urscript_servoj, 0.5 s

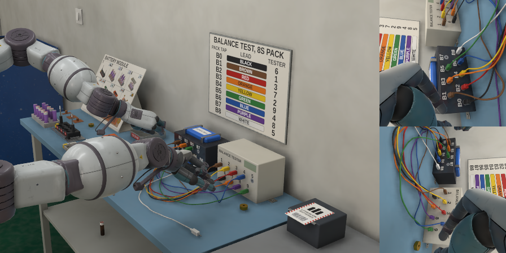R joints -22 94 53 103 72 -21 -40, 801 -585 111, 67 -43 -61, 59 81 8, 5, tips 21 40 153, 24 76 155, 8 54 93. L joints 143 14 -114 96 33 -57 39, 899 -115 114, 69 38 -62, -55 83 -10, 6, tips 21 -39 153, 24 -77 155, 9 -54 93. Torso joints 279. Base. Camera -26 -1702 763, 53 78 -32, 83 -56 0
servoj([-0.3854, 1.6441, 0.9176, 1.8061, 1.2507, -0.3692, -0.6990]) # right
rq_move(244) # right
set_thumb([0.021, 0.040, 0.153]) # right
set_index([0.024, 0.076, 0.155]) # right
set_middle([0.008, 0.054, 0.093]) # right
servoj([2.4919, 0.2526, -1.9943, 1.6758, 0.5753, -0.9985, 0.6804]) # left
rq_move(243) # left
set_thumb([0.021, -0.039, 0.153]) # left
set_index([0.024, -0.077, 0.155]) # left
set_middle([0.009, -0.054, 0.093]) # left
set_torso([0.279])
set_base([0.000, 0.000, 0.0000])

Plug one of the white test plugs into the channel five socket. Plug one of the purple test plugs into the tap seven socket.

servoj([-0.4055, 1.5965, 0.9279, 1.9711, 0.5653, -0.6803, 0.0764]) # right
rq_move(243) # right
set_thumb([0.020, 0.040, 0.153]) # right
set_index([0.023, 0.076, 0.155]) # right
servoj([2.4711, 0.1845, -1.9973, 1.6126, 0.6611, -1.2928, 0.7983]) # left
set_thumb([0.021, -0.040, 0.153]) # left
set_middle([0.009, -0.054, 0.092]) # left
set_torso([0.277])
set_base([0.000, 0.000, 0.0002])
